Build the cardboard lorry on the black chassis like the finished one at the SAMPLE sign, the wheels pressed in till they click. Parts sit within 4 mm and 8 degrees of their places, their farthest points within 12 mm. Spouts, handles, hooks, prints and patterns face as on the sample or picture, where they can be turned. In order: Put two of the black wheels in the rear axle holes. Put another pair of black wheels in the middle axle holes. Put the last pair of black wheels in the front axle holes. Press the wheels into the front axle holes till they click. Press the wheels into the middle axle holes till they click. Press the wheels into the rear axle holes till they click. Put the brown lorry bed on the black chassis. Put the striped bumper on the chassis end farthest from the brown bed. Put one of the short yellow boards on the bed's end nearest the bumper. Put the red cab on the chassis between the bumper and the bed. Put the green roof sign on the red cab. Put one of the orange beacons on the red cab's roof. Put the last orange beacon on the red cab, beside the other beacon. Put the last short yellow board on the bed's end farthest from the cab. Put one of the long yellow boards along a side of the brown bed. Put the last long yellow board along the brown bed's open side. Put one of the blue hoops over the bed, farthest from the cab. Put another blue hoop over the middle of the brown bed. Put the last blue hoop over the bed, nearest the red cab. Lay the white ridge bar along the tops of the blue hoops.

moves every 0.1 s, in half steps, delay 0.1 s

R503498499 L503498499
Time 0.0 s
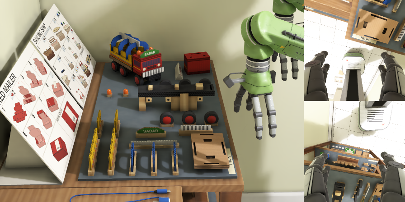C527 R603664632500600500524500403126t518426647i518574647m482574647r482426647e677620621 L568664546500600500476500597126t518574647i518426647m482426647r482574647e642617534

hold
Re496512501 Le497498501
hold
Re494510500
hold
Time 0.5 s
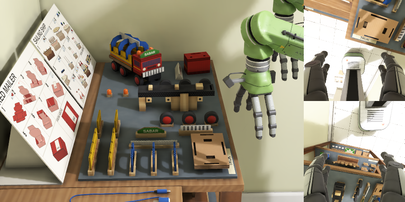C527 R603664632500600500524500403126t518426647i518574647m482574647r482426647e677621621 L567664546500600500476500597126t518574647i518426647m482426647r482574647e642617534

hold
hold
hold
hold
B504495497
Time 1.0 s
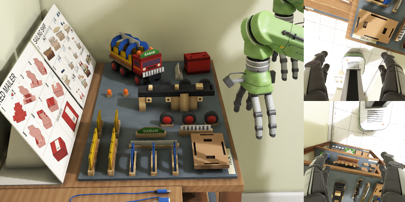C527 R603664632500600500524500403126t518426647i518574647m482574647r482426647e677622621 L568664546500600500476500597126t518574647i518426647m482426647r482574647e642617534

B510486493
B516476488
B521467484
B526460479
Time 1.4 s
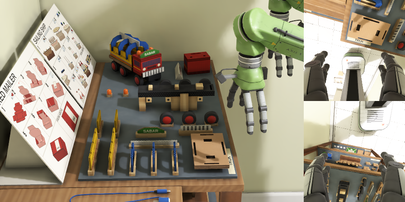C527 R599663639500600501521501402126t518426647i518574647m482574647r482426647e672622626 L561663554500600501478499598126t518574647i518426647m482426647r482574647e636617540

B531454476
B534449474
B535445473
B535445472
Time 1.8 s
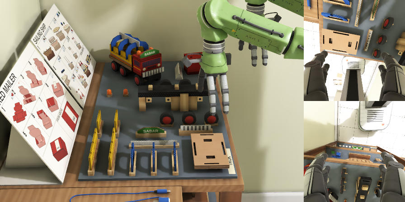C527 R583664668500600500513500401126t518426647i518574647m482574647r482426647e655622650 L538664587500600500487500599126t518574647i518426647m482426647r482574647e611617567

B536445472
B535447473
B533450475
B529455477
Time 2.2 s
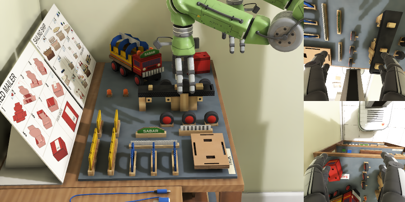C527 R571664698500600500505500400126t518426647i518574647m482574647r482426647e641622673 L520664620500600500495500600126t518574647i518426647m482426647r482574647e591617594

B525462480
B520470484
B515478489
B508488494
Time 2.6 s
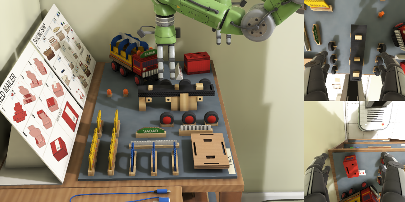C527 R565664716500600500500500400126t518426647i518574647m482574647r482426647e635622687 L510664641500600500500500600126t518574647i518426647m482426647r482574647e580617611

hold
hold
hold
hold
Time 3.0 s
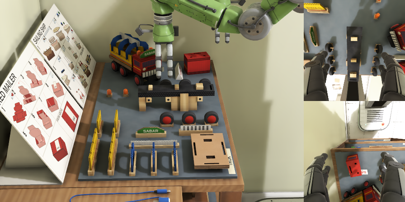C527 R565663715500600500500500400126t518426647i518574647m482574647r482426647e634622688 L510663641500600500500500600126t518574647i518426647m482426647r482574647e579617612

hold
hold
hold
hold
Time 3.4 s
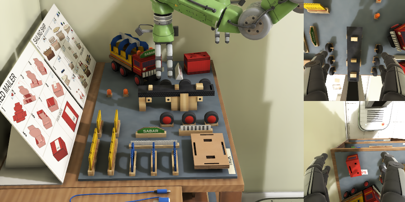C527 R565664717500600500500500400126t518426647i518574647m482574647r482426647e634622688 L509664642500600500500500600126t518574647i518426647m482426647r482574647e579617612

hold
hold
R499498491500492500500t500504500i500496500m500496500r500504500 L509498490502494501500t500495500i500505500m500505500r500495500
R492500485499484502500t500510500i500490500m500490500r500510500 L515498486502484501500t500490500i500510500m500510500r500490500
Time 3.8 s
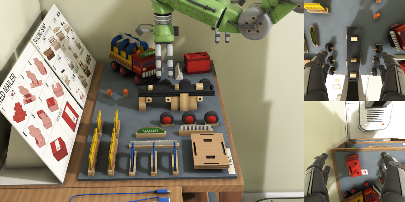C527 R565663716500600500500500400126t518426647i518574647m482574647r482426647e634622688 L510663642500600500500500600126t518574647i518426647m482426647r482574647e579617612

R486500477501474504500t500512500i500489500m500489500r500511500 L522500477502474501500t500488500i500512500m500512500r500488500
R482498471501466504500t500510500i500489500m500489500r500511500 L530500472504466501500t500490500i500511500m500511500r500489500
R481498467501462504500t500507500i500489500m500489500r500511500 L533500466504462499500t500493500i500511500m500511500r500489500
R482498465500462506500t500505500i500489500m500489500r500511500 L534498465504462499500t500495500i500511500m500511500r500489500
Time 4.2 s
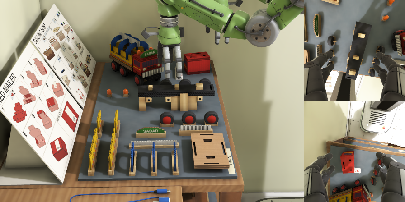C527 R560664710498600500525501403101t518441647i518558647m482558647r482442647e633623689 L515664636499600503475497597101t518559647i518442647m482442647r482558647e585623608

R482498465500462506500t500505500i500489500m500489500r500511500 L534498465504462501500t500495500i500511500m500511500r500489500
R485500466501462504500t500506500i500489500m500489500r500511500 L535500467504462501500t500494500i500511500m500511500r500489500
R485500466501462504500t500507500i500489500m500489500r500511500 L535500467504462499500t500493500i500511500m500511500r500489500
R485500466500462506500t500508500i500489500m500489500r500511500 L533500466504464499500t500492500i500511500m500511500r500489500
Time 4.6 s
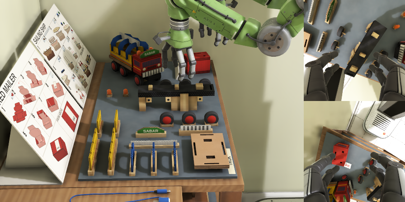C527 R556664703494600500552503414081t518448647i518545647m482545647r482455647e632625689 L523663629497600506449493586080t518552647i518455647m482455647r482545647e593628603

R485498466500462506500t500509500i500489500m500489500r500511500 L533500468504464499500t500491500i500510500m500510500r500490500
R487498467501462504500t500509500i500495500m500495500r500505500 L533500468504462499500t500491500i500505500m500505500r500495500
R489500467499462504500t500509500i500496500m500496500r500504500 L533500466504462501500t500491500i500504500m500504500r500496500
R492500466498462506500t500509500 L535500467504462501500t500491500
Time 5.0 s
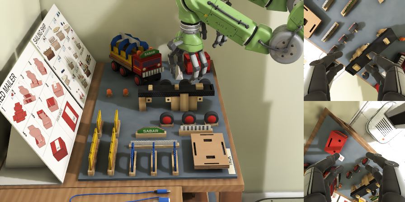C527 R553664697491600498571505430062t518458647i518536647m482536647r482464647e632626689 L528663623495600508429491570062t518542647i518464647m482464647r482536647e599631599

R492498466500464506500t500505499i500488498m500488498r500512498 L535500467504462499500t500494499i500513498m500513498r500487498
R492498466501462504500t500501500i500499500m500499500r500501500 L533500468504462499500t500499500i500501500m500501500r500499500
R492498466501462504500t500502500 L533500468504464501500t500499500
R492500466500462506500 L533500468504464501500
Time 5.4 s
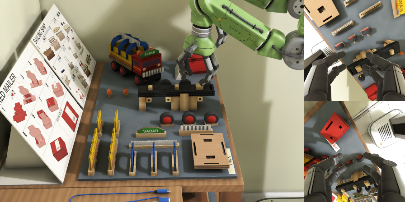C527 R551664689489599495588508453051t518464647i518531647m482531646r482469646e631627689 L535663616492599510412488547050t518536647i518470646m482470646r482530646e608634596

R494500467500462506500i500502500m500502500r500498500 L535500467504462499500
R494500467501462504500 L535502467504462499500
R492498466499462504500 L535502469504462499500
R493500469499464504500 L532500470504464501500
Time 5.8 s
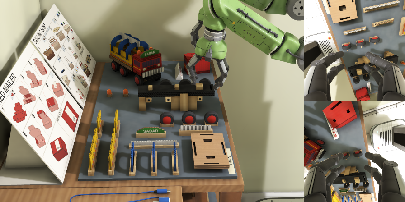C527 R549664681487599492598512484052t518466647i518534647m482534647r482466647e629629689 L543664608488599511402486516053t518535647i518466647m482466647r482534647e619637592

R495498475501472504500 L524500476502472501500
R497498482501480504500 L517500484502482501500
R499500489499490502500 L511500493502490501500
hold
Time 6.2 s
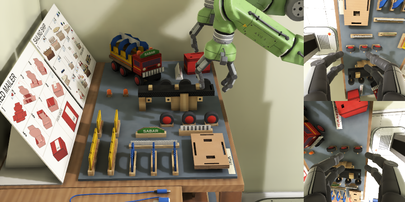C527 R547664677486599490599514499052t518466647i518534647m482534647r482466647e628629689 L547664604486598511401485500053t518535647i518466647m482466647r482534647e624638591

R502498501
hold
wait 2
L503498499
R504498501 L504498499
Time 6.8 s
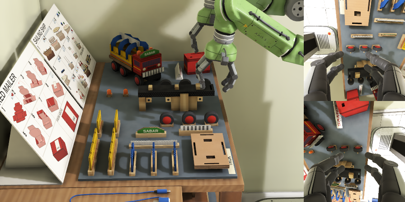C527 R547664677486598490599514499052t518466647i518534647m482534647r482466647e628629689 L547664604486598511401486500053t518535647i518466647m482466647r482534647e624638591

hold
hold
hold
R503504499e496510499 L502504501
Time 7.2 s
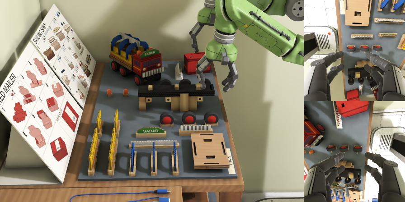C527 R548664677486598490599514499052t518466647i518534647m482534647r482466647e628629689 L547664604486598511401486500053t518535647i518466647m482466647r482534647e624638591

R503514499e496522499 L502514501e496516501
R500528500e498534499 L502530501e496530501
R500542500e500544500 L500544500e498542499
R502554501e502550501 L501554498e502548501
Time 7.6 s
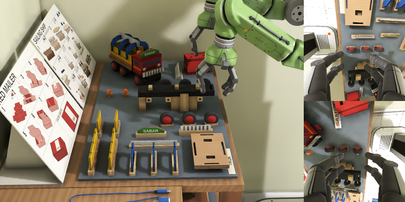C527 R548670677486598490599514499052t518466647i518534647m482534647r482466647e628636689 L547670604486598511401486500053t518535647i518466647m482466647r482534647e624644591

R502556501e504550501 L503556499e503546499
R502550501e502548501 L504550501e500544500
R503544499e500546500 L502542501500500500500e498544499
R503542499e500544500 L502540501e497544501
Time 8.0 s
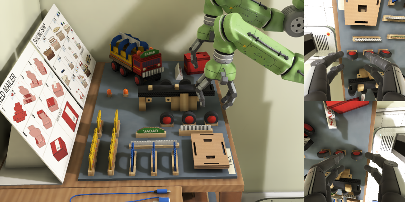C527 R548681677486598490599514499052t518466647i518534647m482534647r482466647e628647689 L547681604486598511401486500053t518535647i518466647m482466647r482534647e625654591

R502538501e498542499 L503538499e496544501
R502526501e496538499 L502528501e494540500
R502512501 L500512500e494522500
hold
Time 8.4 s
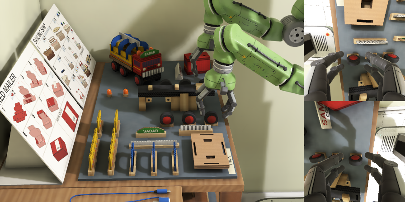C527 R548687677486598490599514499052t518466647i518534647m482534647r482466647e628653689 L547687604486598511401486500053t518535647i518466647m482466647r482534647e624661591

hold
hold
hold
R502508501500498500500 L501510503498500499500
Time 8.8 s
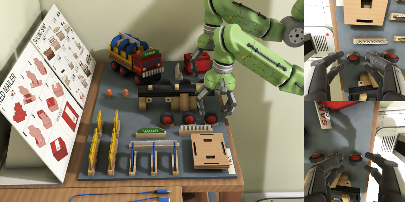C527 R548687677486598490599514499052t518466647i518534647m482534647r482466647e628654689 L547687604486598511401486500053t518535647i518466647m482466647r482534647e624661591

R499518502 L499520504
R499530504 L499530504
R499536502 L501536503
R502534501 L502534501
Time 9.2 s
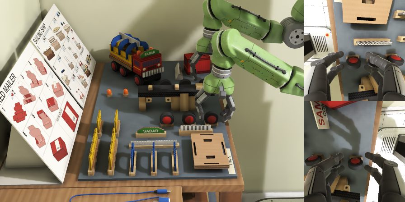C527 R547693677487599489599514500052t518466647i518534647m482534647r482466647e629655689 L547693605486599510401486501053t518535647i518466647m482466647r482534647e626662591

R504524501 L503524499
R504512501 L503512499
hold
hold
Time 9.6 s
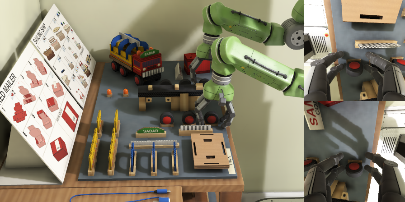C527 R547697677486599490599514500052t518466647i518534647m482534647r482466647e630656689 L547697605486599510401486500053t518535647i518466647m482466647r482534647e627662591

Rt500503500i500497500m500497500r500503500 Lt500497500i500503500m500503500r500497500
Rt500505500i500495500m500495500r500505500 Lt500495500i500505500m500505500r500495500
Rt500505500i500495500m500495500r500505500 Lt500495500i500505500m500505500r500495500
Rt500505500i500494500m500494500r500506500 Lt500495500i500506500m500506500r500494500
Rt500504499i500494499m500494499r500506499 Lt500496499i500505499m500505499r500495499
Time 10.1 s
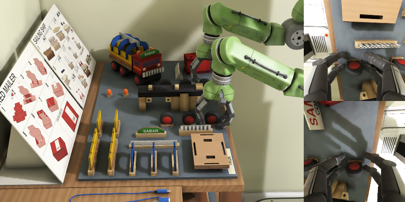C527 R547697677486598490599514500041t518472647i518529647m482530647r482470647e630656689 L547697605486599510401486500042t518529647i518471647m482470647r482530647e627662591

Rt500510497i500485496m500484496r500516496 Lt500490497i500515495m500516495r500484495
Rt500515495i500478492m500476492r500525492 Lt500484494i500524491m500526490r500474490
Rt500511496i500485494m500479493r500521493 Li500520493m500525492r500475492
Rt500493502i500510503m500497500r500503500 Lt500507503i500489504m500502501r500498501
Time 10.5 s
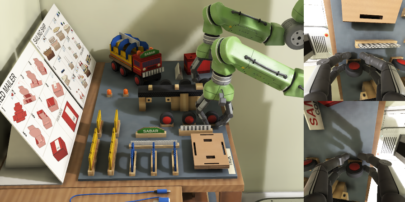C527 R547697677486598490599514500008t518485642i518510641m482528646r482472647e630656689 L547697605486599510401486500006t518514642i518492640m482472646r482528646e627662591

Lt500512505i500482507
Rr500504500 Lm500503500r500497500
Rt500497501m500495499 Lr500495499
Rr500506499 Lm500505499
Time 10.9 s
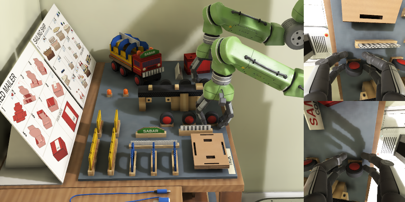C527 R547697677486598490599514500034t518474646i518525646m482529647r482471647e630656689 L547697605486599510401486500035t518526647i518475647m482471647r482529647e627662591

R501490498m500494499 L503490499m500506499r500494499
R501476498m500493499r500507499 L502476501
R492458498r500508499 L493458502m500507499r500493499
R481444494m500492498r500508498 L479444506
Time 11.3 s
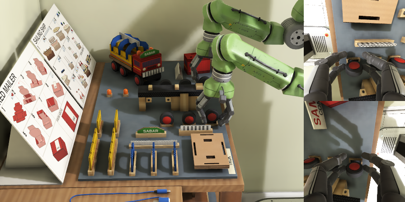C527 R547692677486598489599514500035t518474646i518525646m482529647r482471647e628655689 L546692605486599510401486500036t518526647i518474647m482471647r482529647e625662591

R456450486r500509498 L455452515m500508498r500492498
R430468476m500491498 L430470524
R411484470499500502500r500509498 L411484529m500509498r500491498
R403494470m500490498r500510497 L403494530
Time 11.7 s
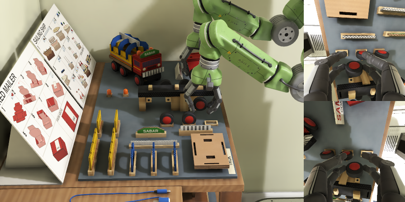C527 R535684673486598490599514500035t518474646i518525646m482529647r482471647e617652688 L535685608486599510401486500036t518526647i518474647m482471647r482529647e613660593

R401496467 L402498532501500503500m500510498r500490498
R403496468m500489498r500511497 L404496533
R405496468 L404494533
R405498468501500504500m500488498 L406498532501500504500m500511497r500489497
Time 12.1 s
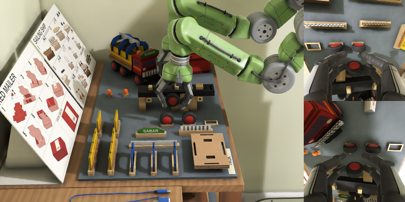C527 R513684667486599490599514500035t518474646i518525646m482529647r482472647e597647685 L513685616487599510401487501036t518526647i518474647m482471647r482528647e594653597

R418508473r500512497 L420510528
R439524479499500504500m500487497 L441524521m500512497r500488497
R466532489m500486497 L465530512
R489532496r500513497 L488532505m500513497
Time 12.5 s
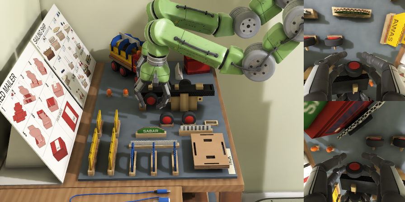C527 R497688661486598489599514500035t518474646i518525646m482529647r482472647e582641681 L497688621486599510401486501036t518526647i518474647m482472647r482528647e581645600

R500520500 L500520500r500487497
R504508499m500485496r500514497 L504508499
Lm500514497r500486497
R502500501m500484496r500515497 Lm500514496
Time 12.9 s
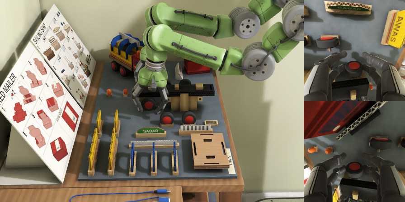C527 R497691661485598489599515500035t518474646i518525646m482528647r482472647e582641681 L496692621485598510401485501036t518526647i518474647m482472647r482528647e580645600

L502500501m500515496r500486496
Lr500485496
Rm500484495r500516496 Lm500515496
Rm500483495r500517496
R503498499 Lm500516496r500484496
R503500497m500483495r500518495 L501498503502500501500
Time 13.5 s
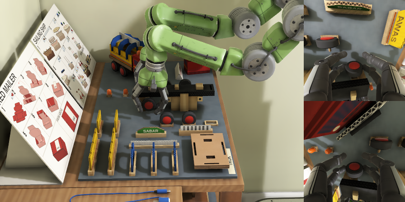C527 R496691661485598489599516500035t518474646i518525646m482528647r482471647e582641681 L496692621485598510401485501036t518526647i518474647m482472647r482528647e580645600

R502500492499500502500 L502500507m500517496r500483496
R502498492m500482495 L501500509r500483495
R502498492r500519495 L502498507m500517495
R502498494 L503496505m500518495r500482495
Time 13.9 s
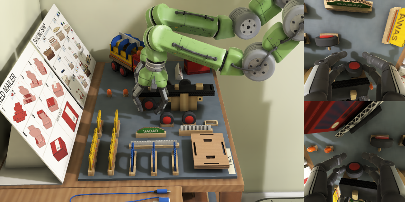C527 R496692660484598489599516500035t518474646i518525646m482528647r482471647e582642681 L496692623485598511401485501036t518526647i518474647m482472647r482528647e580645601

R502498494r500520494 L503498505
Rm500481494
Lm500519495r500481495
Rm500480494r500521494
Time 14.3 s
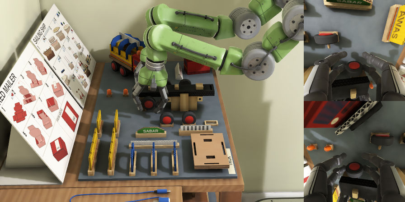C527 R496692659484598489599516500035t518474646i518525646m482528647r482472647e582641680 L496692624485598511401485500036t518526647i518474647m482472647r482528647e580645601

hold
R503498499 L502498501m500520494r500480494
R504498495503502499500m500479494r500522493 L503498505496500501500
R502498492504502499500 L503498511
R501498490r500523493 L502498513497500501500r500479494
R503498490 L503500509m500521494
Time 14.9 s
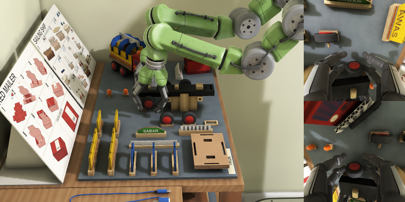C527 R496691658484598491599516500035t518474646i518525646m482528647r482472647e581641679 L496692625484598509401484501036t518526647i518474647m482472647r482528647e580644603

Rm500478493 L503500505
Rr500523492
R502500501r500524492 Lr500478494
Rm500477493 Lm500522493r500478493
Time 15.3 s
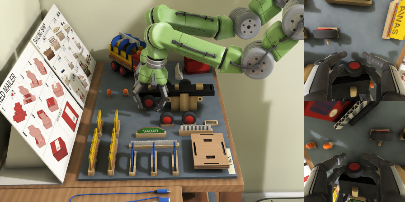C527 R496691657484598491599516499035t518474646i518525646m482528647r482472647e581641679 L496692626484598509401484501036t518526647i518474647m482472647r482528647e580644603

Rt500493500i500507500m500484494r500518493 Lt500506500i500494500m500516495r500484495
Rt500489500i500511500m500489495r500512495 Lt500511500i500489500m500510496r500490496
Rm500491495r500511495 Lm500508496r500491496
Rm500492496r500509496 Lm500507497r500493497
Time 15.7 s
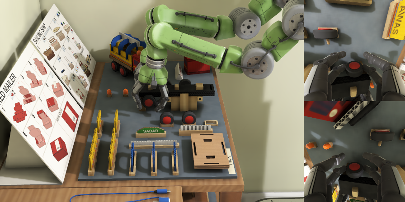C527 R496692657484598491599516499046t518468646i518531646m482528646r482472646e581641679 L496692626484598509401484501046t518531647i518470647m482472646r482528646e580644603

Rm500493498r500507497 Lm500505498r500494498
Rm500495499r500506498 Lm500504499r500496498
Rm500496499r500504499 Lm500502499r500497499
Rm500497500r500503500 Lm500501500r500498500
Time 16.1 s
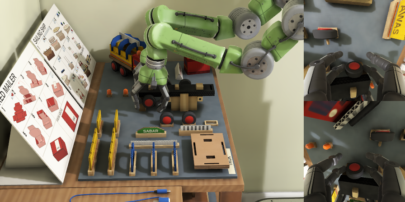C527 R496692657484598491599516499057t518463646i518536646m482529645r482471644e581641679 L496692626484598509401484501057t518537647i518464647m482471645r482529645e580644603

Rm500499501r500501501 Lm500499500r500499500
Rm500500501r500500501 Lm500498501r500501501
Rm500501501r500499501 Lm500497501r500502501
Rm500502501r500498501 Lm500496501r500503501
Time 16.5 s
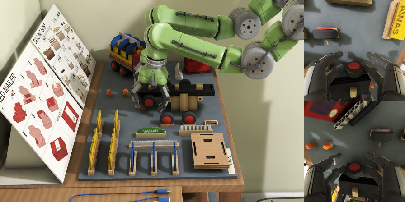C527 R496692657484598491599516499057t518463646i518536646m482530646r482470646e581641679 L496692626484598509401484501057t518537647i518464647m482469646r482530646e580644603

Rm500503501r500497501 Lm500495501r500505501
Rm500505500r500495500 Lr500505501
Rr500495500 Lm500497500r500504500
R503492499m500504500 L503490499
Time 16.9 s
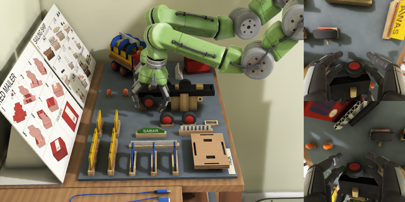C527 R496692657484598491599516500057t518463646i518536646m482533647r482467646e581641679 L496692626484598509401484501057t518537647i518464647m482465647r482534647e580644603

R503478499m500502500 L503478499
R507464504t500501500i500498500m500498500r500502500 L508464496t500498500i500503500m500503500r500497500
R518452510t500507500i500490499m500489499r500510499 L518450491t500493499i500510499m500511499r500489499
R537456522t500502500i500498500m500497500r500503500 L536456478t500497500i500504500m500503500r500497500
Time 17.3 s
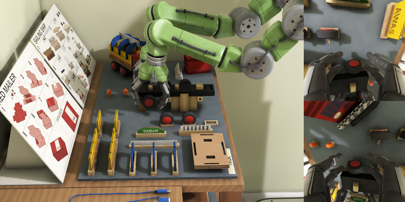C527 R497686658484598491599516499055t518464646i518535646m482535646r482465646e582640679 L497687625484598509401484501055t518536647i518465647m482465646r482535646e580644603

R558476535t500508499i500489498m500490498r500510498 L559476464501500498500t500500501i500499500m500499500r500501500
R576494547499500497500t500498501i500504501m500504501r500496501 L578494453t500502500
R586504554t500498501 L586502447501500496500t500501500
R588512555m500506501e571536526 L589510444
